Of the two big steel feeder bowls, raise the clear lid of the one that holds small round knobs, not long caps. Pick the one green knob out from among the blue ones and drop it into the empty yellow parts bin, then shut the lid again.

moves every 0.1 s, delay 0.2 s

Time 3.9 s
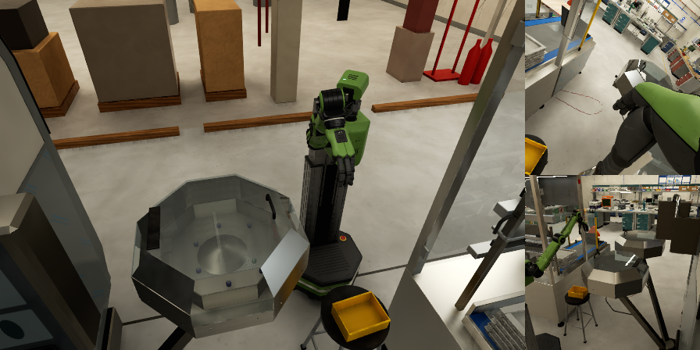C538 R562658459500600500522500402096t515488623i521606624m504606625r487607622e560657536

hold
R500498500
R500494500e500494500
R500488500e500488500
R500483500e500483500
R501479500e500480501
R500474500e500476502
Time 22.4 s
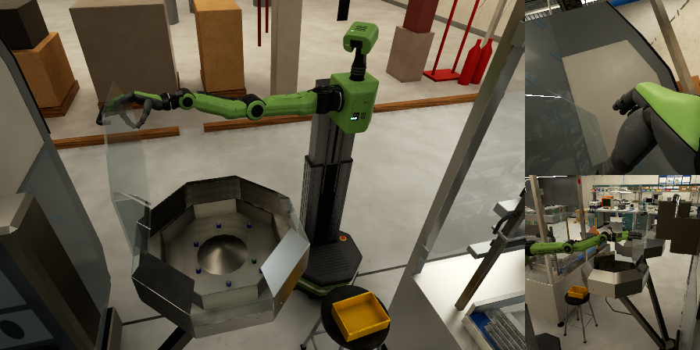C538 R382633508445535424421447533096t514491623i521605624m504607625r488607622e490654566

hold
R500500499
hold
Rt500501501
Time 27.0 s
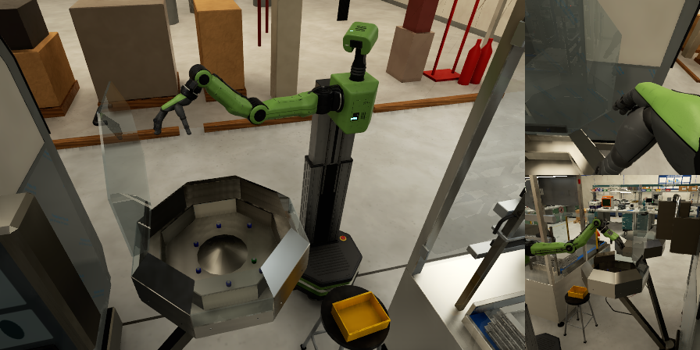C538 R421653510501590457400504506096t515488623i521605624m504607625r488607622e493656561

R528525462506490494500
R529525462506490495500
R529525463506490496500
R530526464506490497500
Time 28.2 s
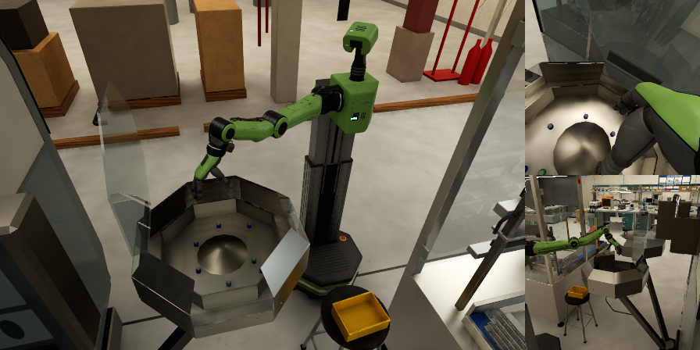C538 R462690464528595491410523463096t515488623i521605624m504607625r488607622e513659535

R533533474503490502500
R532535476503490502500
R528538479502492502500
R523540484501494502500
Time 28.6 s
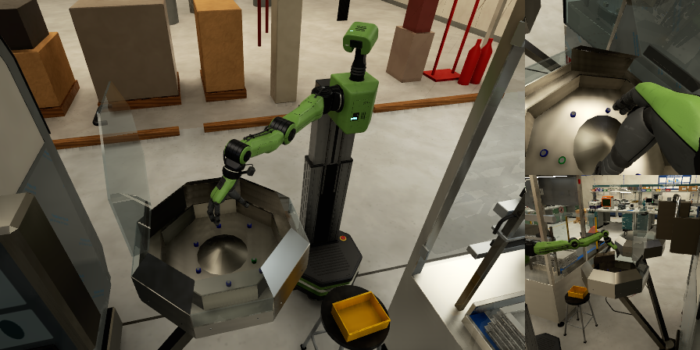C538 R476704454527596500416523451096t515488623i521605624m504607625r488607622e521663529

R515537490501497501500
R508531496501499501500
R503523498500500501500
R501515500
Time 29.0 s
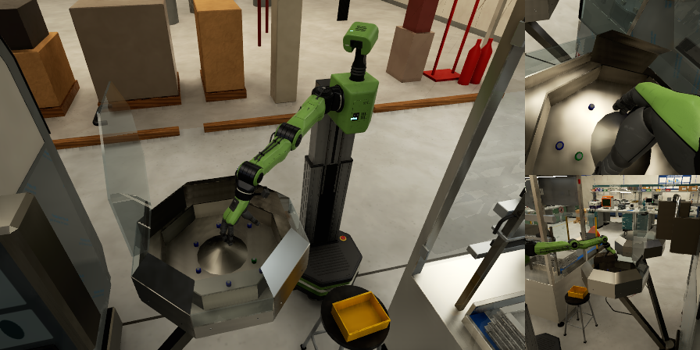C538 R483720449524597504418523447096t515488623i521605624m504607625r488607622e526667527

R500507500
hold
hold
hold
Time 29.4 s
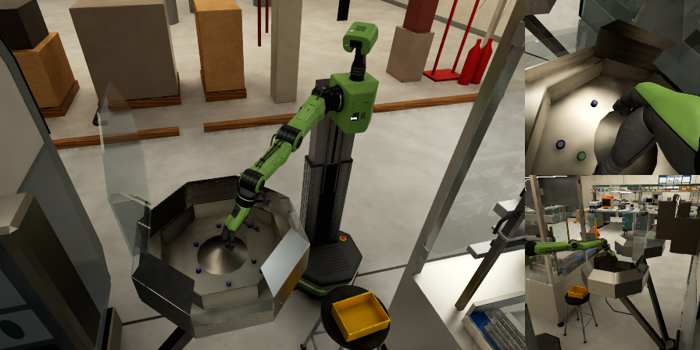C538 R483724449524597503418522447096t515488623i521605624m504607625r488607622e526668526

hold
Rt501506502m500493500r500496500
Rt502512501i500496501m500483501r499487502
Rt502511501i501483504m499483501r498483503
Rt501509500i503483504m498489502r496483502
Ri502483503m499488501r498483500
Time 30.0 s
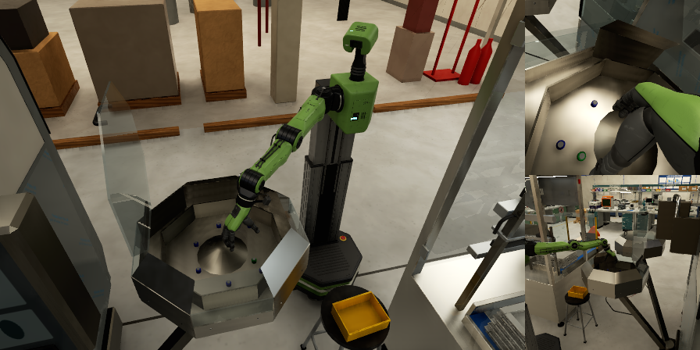C538 R483724449524597503418522447087t517496625i521602625m504595626r487598623e526668526

Ri500483501m500488501r500483499
Ri499483500m500487500r502484498
Ri499483499m500488499r502484497
Ri499483498m500488499r502485496
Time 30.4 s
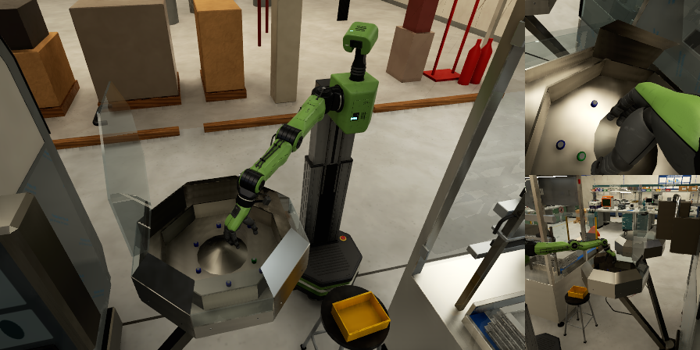C538 R483724449524597503418522447062t517502625i523578629m503579627r485576624e526668526

Ri498484496m501488498r502485495
Ri499488497m501488498r502486494
Ri499492497m501488497r502486493
R501501500m500497499r500496498
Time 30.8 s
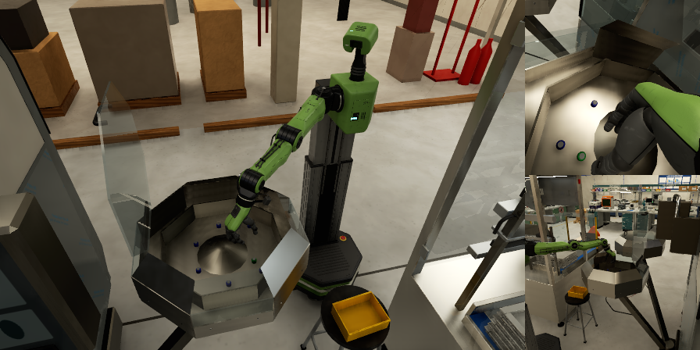C538 R483724449524597503418522447043t517503625i521557626m504564626r488556618e526668526

R502505500500500501500i500499499m500497499r500496498
R503512499t500499500i500499499m500497499r500497498
R505520498500500501500i500499499m500497499
R507526498500500502500t500499500i500498499m500497499r501497498
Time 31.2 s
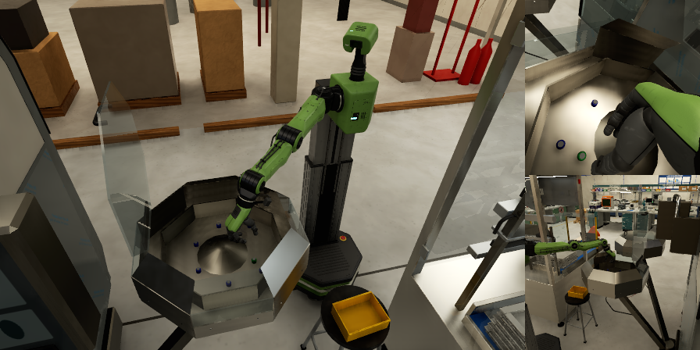C538 R484726449523597503418522447036t517502625i521552624m504556624r488546613e526669526

R507533498500500503500t500499500m500497499r501497498
R507538498499500503500
R505538499498500503500t500499500m500497499
R503533500497500503500t500499500
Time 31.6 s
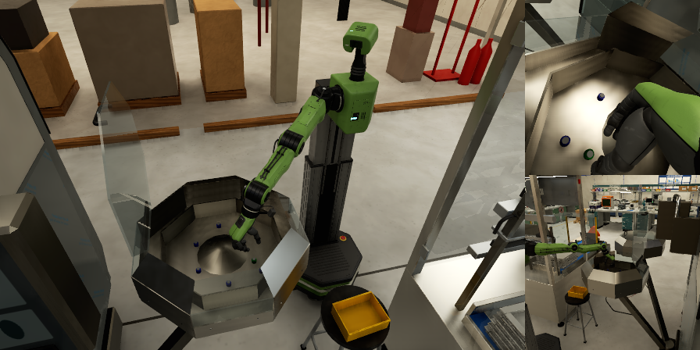C538 R486738448520598503417519447035t517501625i521550623m504552622r490543611e528674526

R501526500497500503500t500499500
R500519500498500503500t500499500
R500514500498500502500t500499500
R501511500498500501500
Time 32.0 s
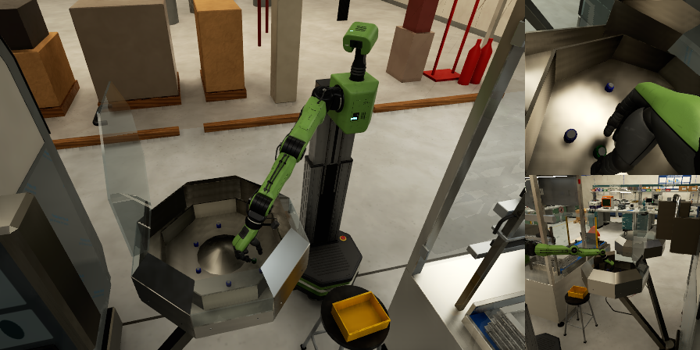C538 R487751448516599500417514446035t517500625i521550623m504550622r490542610e530681526

R501509500499500501500
R501507500499500501500
hold
hold
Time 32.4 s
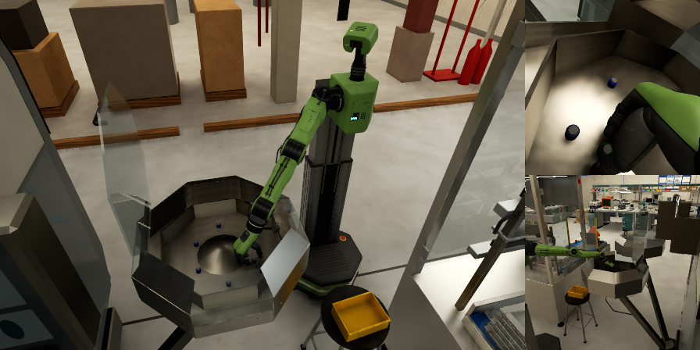C538 R487756448514599498416511446036t517500625i521550623m504550622r490542610e531684527

hold
Rt502510501i500498499m501497498
Rt501510501
Rt501510500
Rt501510500i500499499m500499499
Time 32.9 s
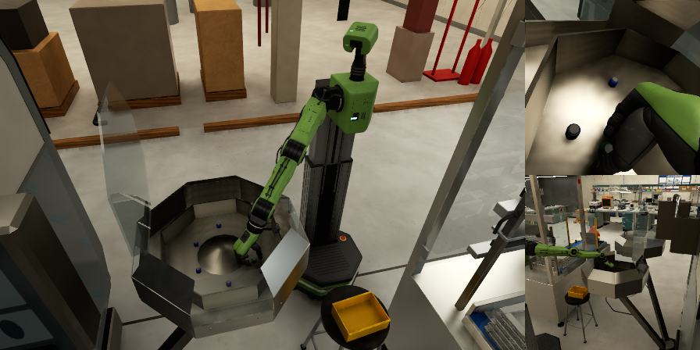C538 R487756448514599498416511446030t518504625i521549622m505549621r490542610e531685527

Rt501510500m500499499
Rt501508500i500499499
Rt501507500i500499499m500499499
Rt501507500i500498499
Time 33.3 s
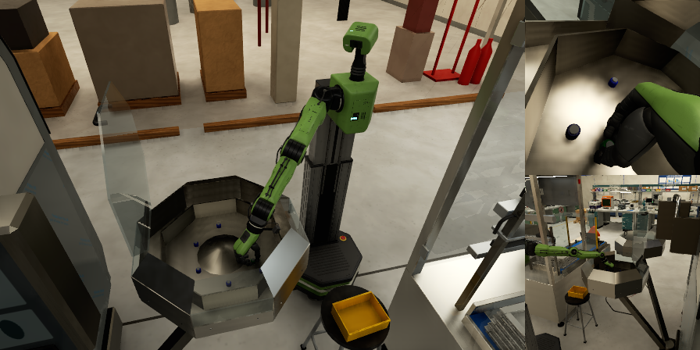C538 R487756448514599497416511446014t519518626i521547621m505547619r490542610e531685527

Rt500506500
Rt499506500i499497499
Rt499507499i499497498
Rt499508499
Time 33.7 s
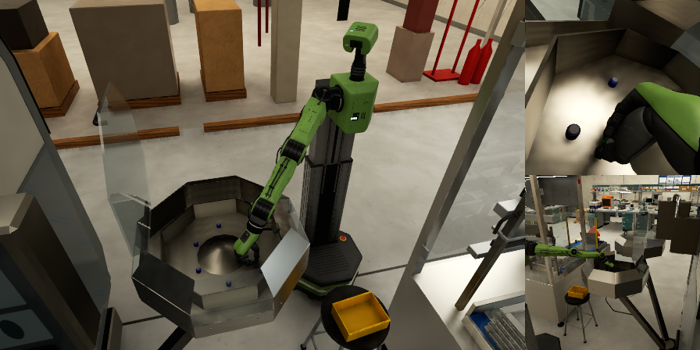C538 R487756448514599497416511446011t520521626i521547621m505547619r490542610e531685527

R500499500t499509499m500498498
R500494500501500499500i500496498
R500486500502500498500
R499474500503500497500
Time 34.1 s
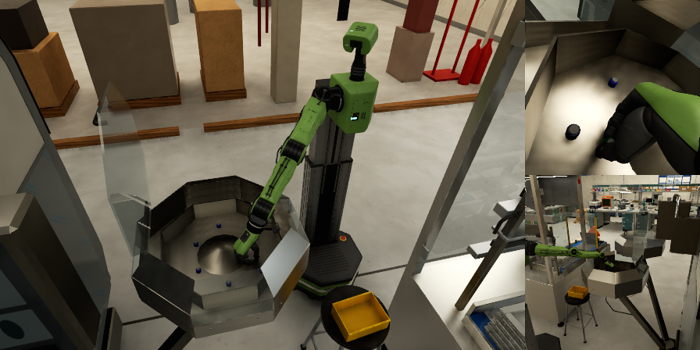C538 R487755448515599498416511446011t520522626i520547620m505548619r490542610e531684527

R498465500503500497500
R497457501503501496500
R496454503503500496500
R495456503502500496500
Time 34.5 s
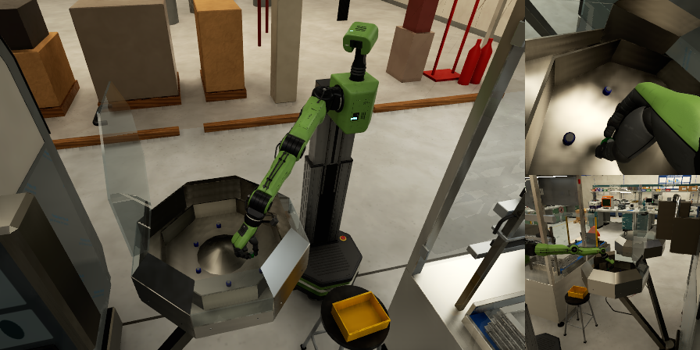C538 R486741448519598502417518447011t520522626i521547620m505548619r490542610e529677526

R495464503501500497500
R496474503
R498483502501500499500
hold
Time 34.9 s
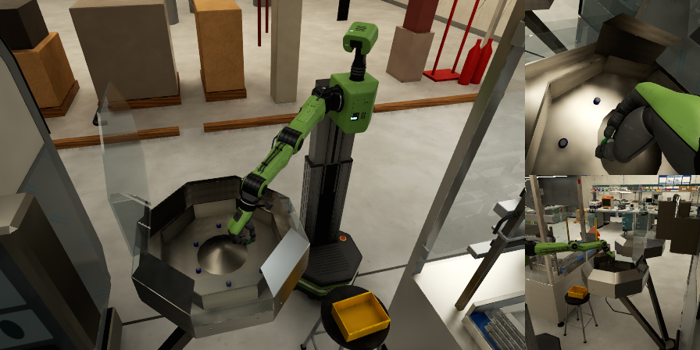C538 R485727449523597504418522448011t520522626i521546620m505548619r490542610e527670526

R500498500
R501500500
hold
R501499500
R504495498500499499500
R509490495
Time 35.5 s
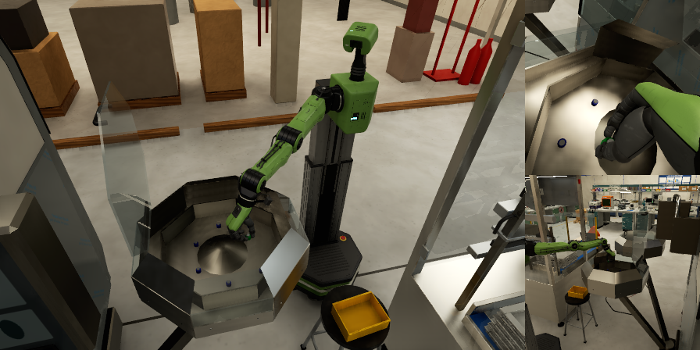C538 R484724449524597504418523448011t520522626i521547620m505548619r490542610e526669526

R516482493499500498500
R522476491499500498500
R528469489499499498500
R533466488498499497500
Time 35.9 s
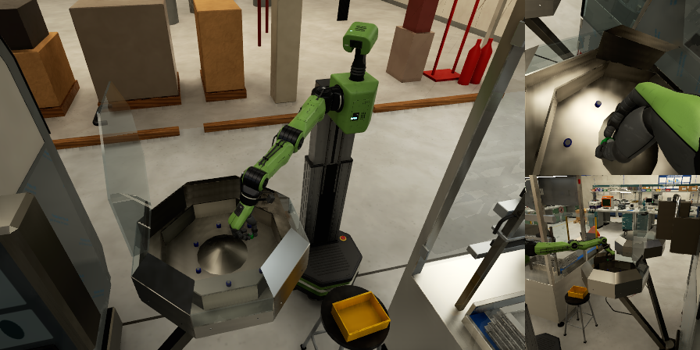C538 R489718447526596504419524447011t520522626i521547620m505548619r490542610e529668525

R538465487497499497500
R541468487497498498500
R545477486497498498500
R549486484496498498500
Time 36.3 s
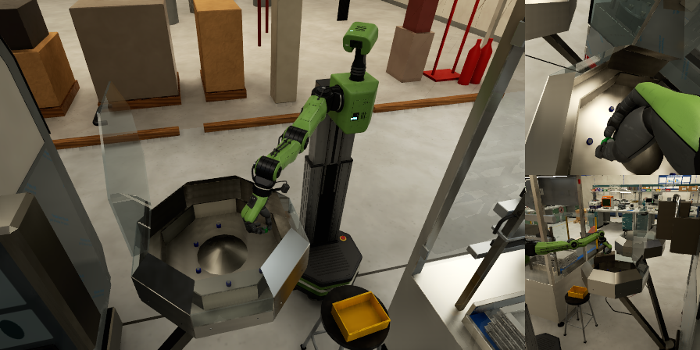C538 R504704441529596501420525445011t520522626i521546620m505548619r490542610e535668522

R550498484496498499500
R550509485496497500500
R548520486496497500500
R545527488495497500500
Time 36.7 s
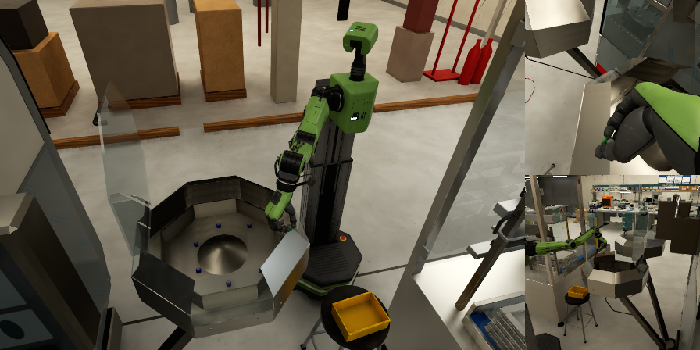C538 R522699435531595497422523442011t520522626i521546620m505548619r490542610e542672520

R543532490494497500500
R541535492494496500500
R539537494494496500500
R538539496494495499500
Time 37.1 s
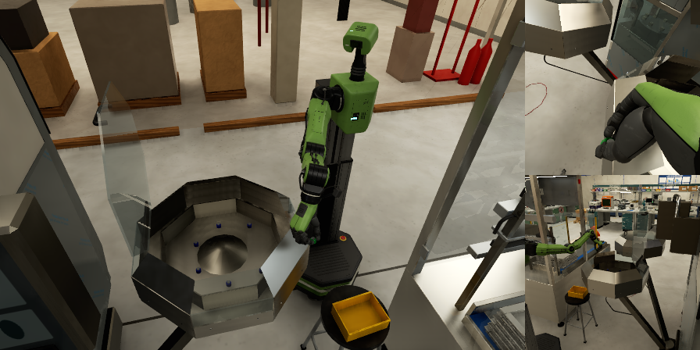C538 R541710430531595492425519437011t520522626i521546620m505548619r490542610e551685520

R537540498494495499500
R535541500494494499500
R533543502494494499500
R533544504494494498500
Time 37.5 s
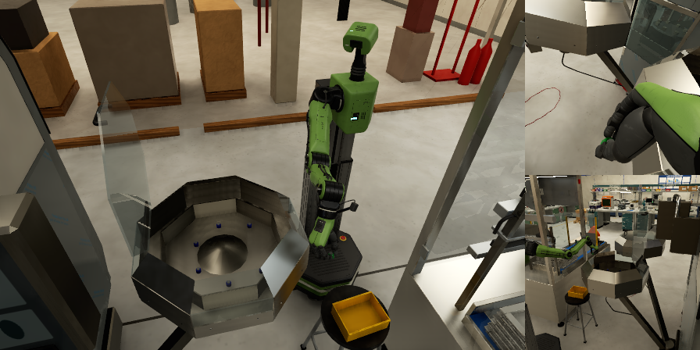C538 R557726428532594486430513430011t520522626i521546620m505548619r490542610e558699524

R532544505493494498500
R531545506493493498500
R530545508494493498500
R530545510494492498500
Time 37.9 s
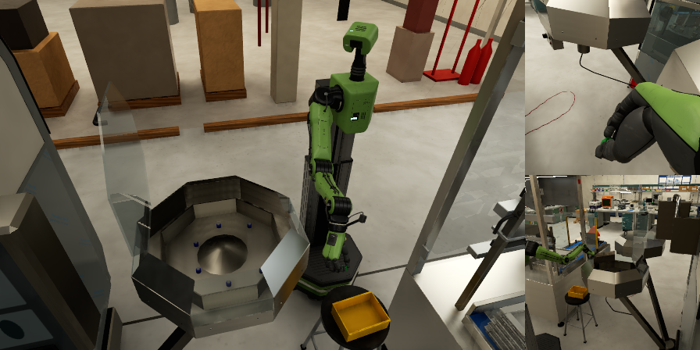C538 R571745430536591480437508423011t520522626i521546620m505548619r490542610e563712532

R529545511494492499500
R529545512494492499500
R529544513494492499500
R529544515494492499500
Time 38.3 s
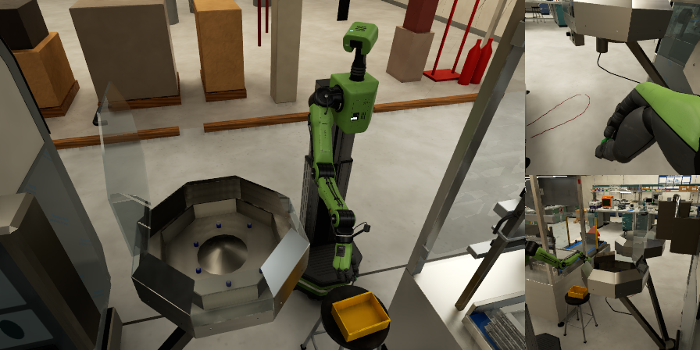C538 R585767434540588476447501415011t520522626i521546620m505548619r490542610e569724541

R528544516495492500500
R528543517495492501500
R528541519495492501500
R526538519495493501500
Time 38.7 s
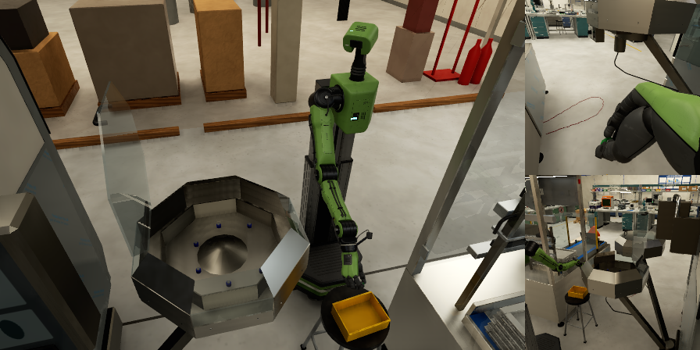C538 R597785440544586474458494410011t520522626i521546620m505548619r490542610e574727546

R522532518496494501500
R518524516497495501500
R513516512497496501500
R509511508
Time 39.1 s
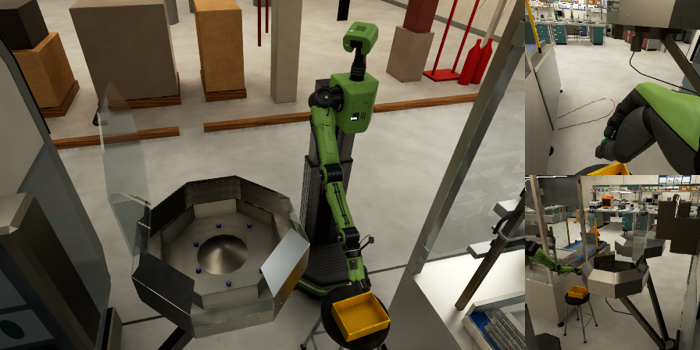C538 R607799447545585473466489407011t520522626i521546620m505548619r490542610e578727546

R505505504
R502501502500500500500
hold
R500500500
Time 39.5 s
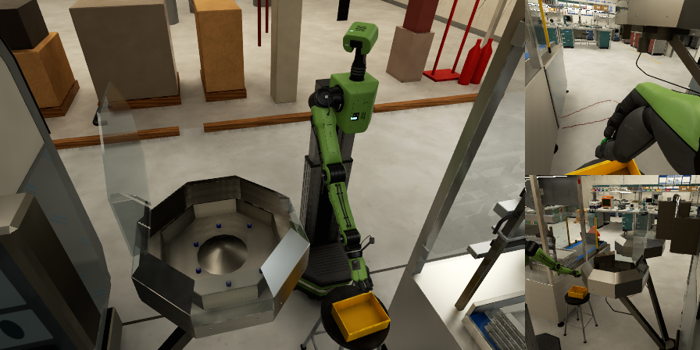C538 R611805451545585473470486406011t520522626i521546620m505548619r490542610e581726545

hold
hold
hold
R500502500e500501499
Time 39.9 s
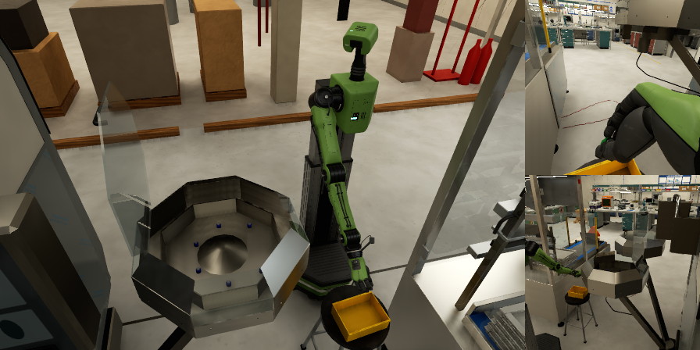C538 R611805451545585473470486406011t520522626i521546620m505548619r490542610e581726545

R500506500e500506499
R500512500e500512500
R500517500e500518500
R500522500e501515495
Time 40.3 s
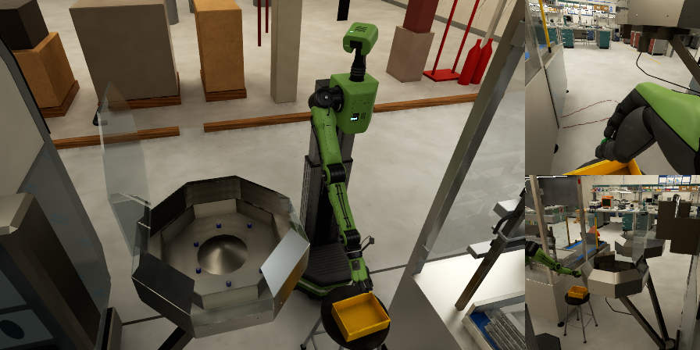C538 R611806451545585473470486406011t520522626i521546620m505548619r490542610e581727545

R500526500e504504483
R500526499e503507485
R500525499e501517495
R500525499e500523500
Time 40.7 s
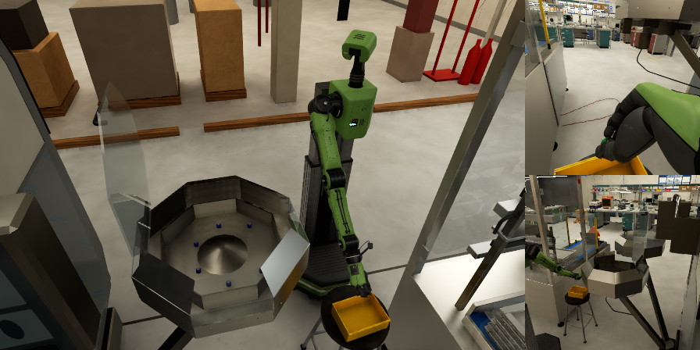C538 R611815451545585473470486406011t520522626i521546620m505548619r490542610e581732542

R500523499e500523501
R501524499e500523501
R501525499e500523500
R501524499e500523500
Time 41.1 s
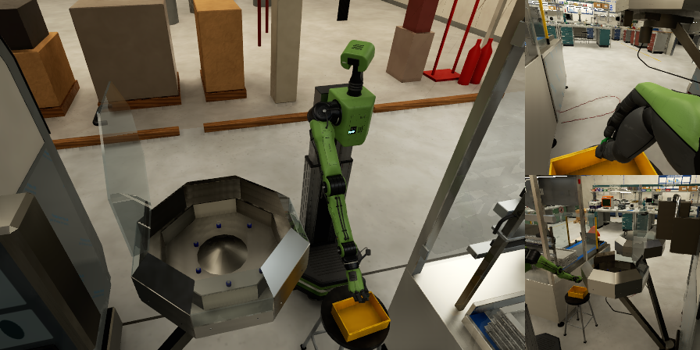C538 R611825451545585473470486406011t520522626i521546620m505548619r490542610e582740540

R500523499e500523500
R500523499e500523500
R500525499e500523500
R500524499e500523500
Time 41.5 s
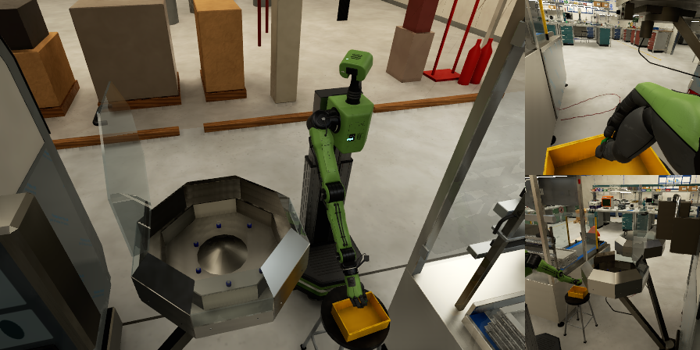C538 R611835451545585473470486406011t520522626i521546620m505548619r490542610e582750540

R501524499e500523500
R501524499e500523500
R501523499e500523500
R500523499e500523500
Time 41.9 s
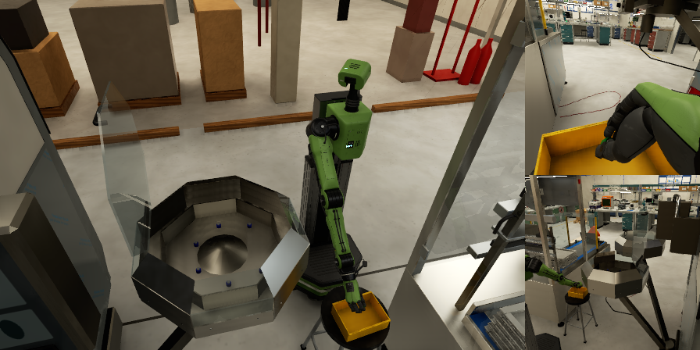C538 R611846451545585473470486406011t520522626i521546620m505548619r490542610e582763540

R500524499e500523500
R500523499e500523501
R500520499e498533511
R500515500e496538518
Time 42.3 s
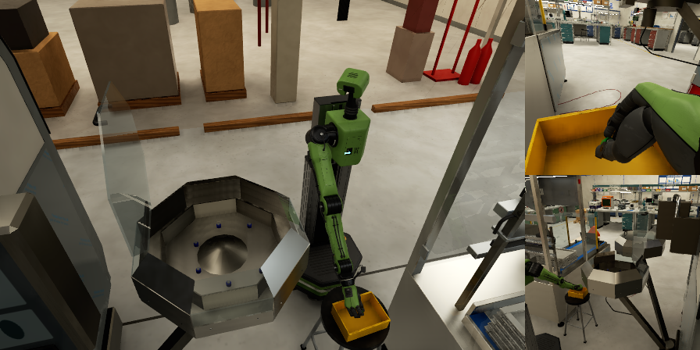C538 R611855451545585473470486406011t520522626i521546620m505548619r490542610e582770540

R500510501e497525512
Re499508503
hold
hold
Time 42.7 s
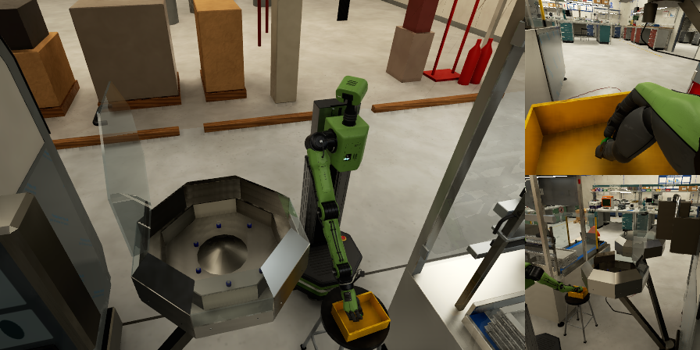C538 R611862451545585473470486406011t520522626i521546620m505548619r490542610e581783545

hold
hold
R500498500499500500500t499501500i500499500m500499500
R500497500t499500500i500499500m500499500
R500498501t500499500i500501500m500501500r500501500
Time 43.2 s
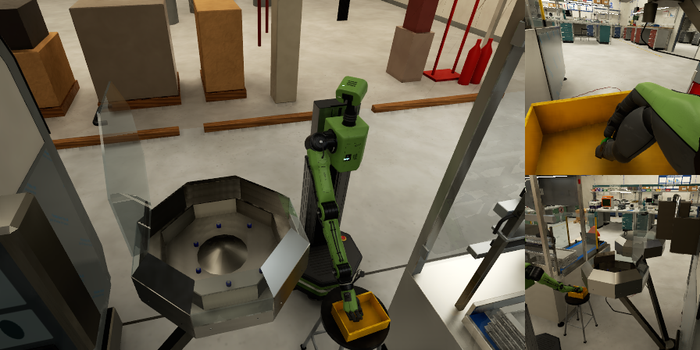C538 R611862451545585473470486406011t520522626i521546620m505548619r490542610e581783545

Rt501498500i500503500m500503500r500503501
Rt501497499i500504500m500505500r500504501
Rt499496499i500510502m500511502r500511504
Rt497496499i501519504m500516504r499521508
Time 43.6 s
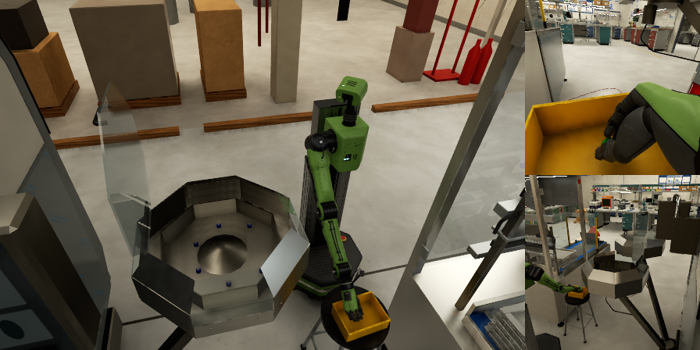C538 R611861451545585472470485406015t520519626i521549621m505550619r490544611e580785547

Rt496499499i500519504m499518505r499519508
Rt497502499i500514502m499514503r499515506
Ri500507501m499508502r499511503
Rt499502500i500504500m500504501r499508501
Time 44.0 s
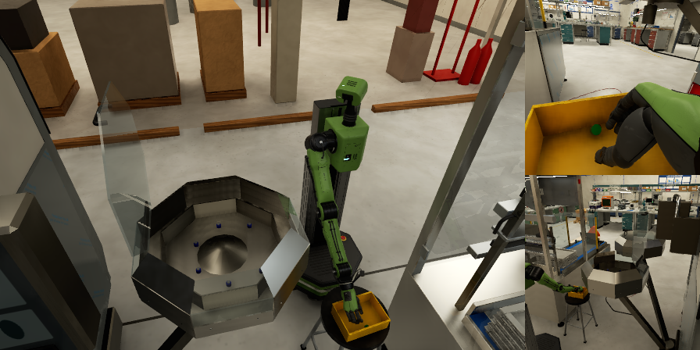C538 R611861451545585472470485406037t517516625i521568625m504568624r489564619e580785547

hold
R500498500r499502500
R500494500r500501500e500495500
R500489500e500487499
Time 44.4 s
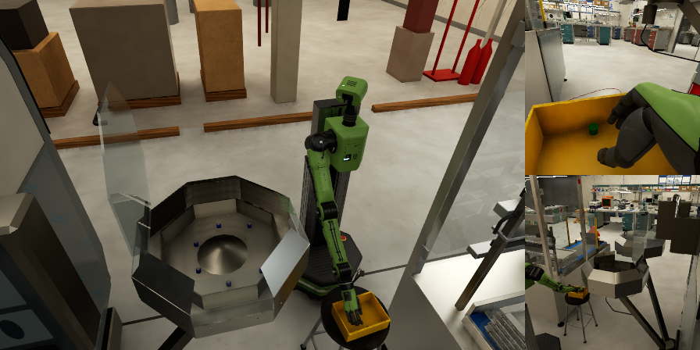C538 R611861451545585472470485406041t515518625i521573625m504574625r488573621e580785547

R500483500e500481498
R500479501e499482502
R500474501e498484507
R500474501e498484507
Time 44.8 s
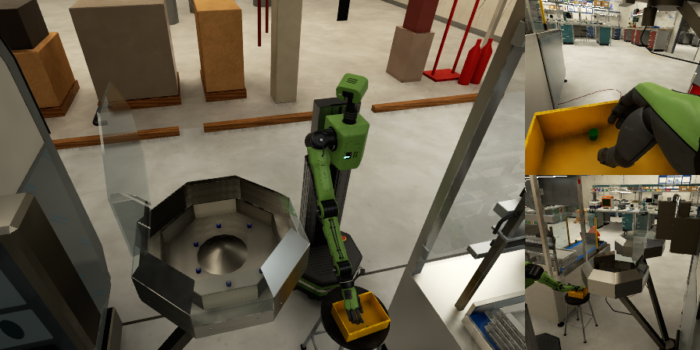C538 R611857451545585472470485406041t515519625i521574625m504574625r488574621e580781547

R500477500e499481503
R500479500e500480501
R500479500e500480501
R500480500e500479499
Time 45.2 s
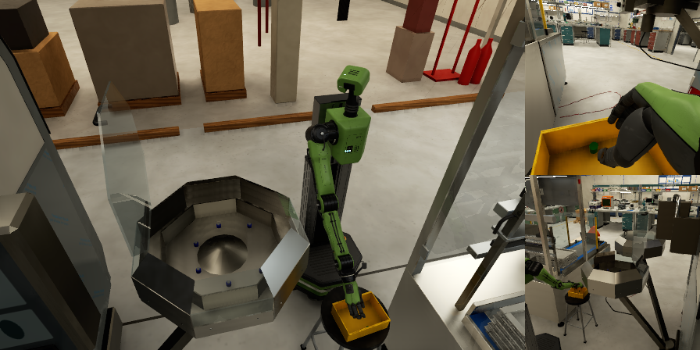C538 R611845451545585472470485406041t515519625i521574625m504574625r488574621e580771549

R500480500e500479500
R500480500e500480500
R500481500e500479499
R500480500e500480500
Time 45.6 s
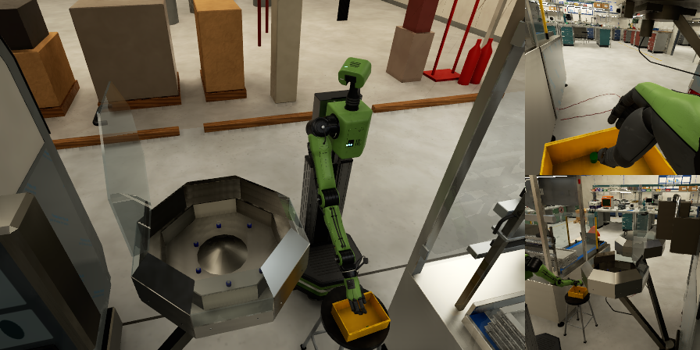C538 R611837451545585472470485406041t515519625i521574625m504574625r488574621e580765549

R500480500e500479499
R500479501e500480501
R500479501e500479500
R501479500e500478499
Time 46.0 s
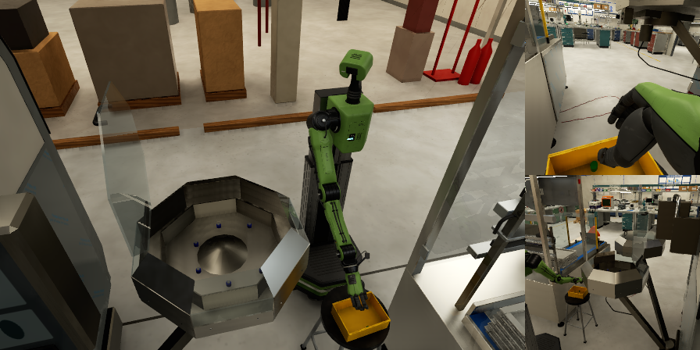C538 R611828451545585472470485406041t515519625i521574625m504574625r488574621e580756549

R501480500e501478498
R501479500e500479500
R500479500e500479500
R500482500e501476497
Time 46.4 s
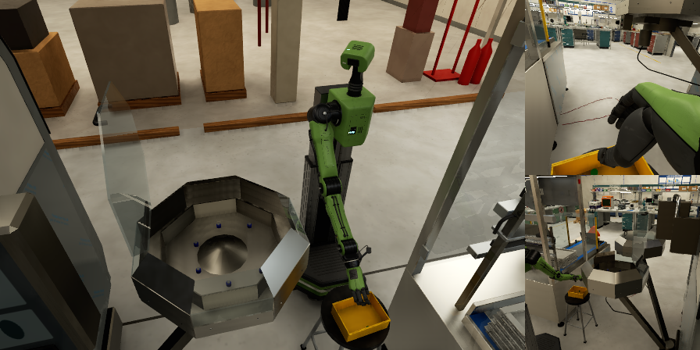C538 R611819451545585472470485406041t515519625i521574625m504574625r488574621e580747549

R500487500e502472491
R500492500e501481493
Re500494498
hold
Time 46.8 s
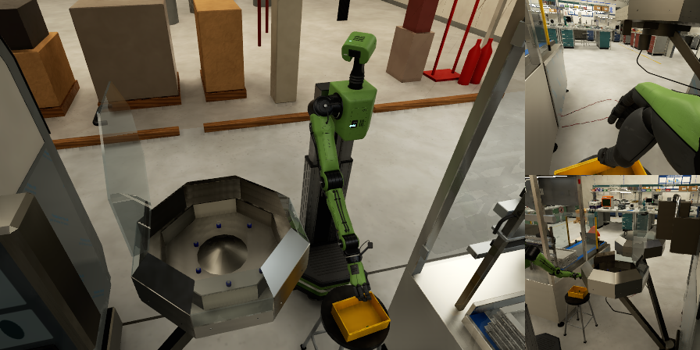C538 R611812451546585472470485406041t515519625i521574625m504574625r488574621e580737548

hold
hold
hold
R499496498t500495499i500506500m500506500r500506500
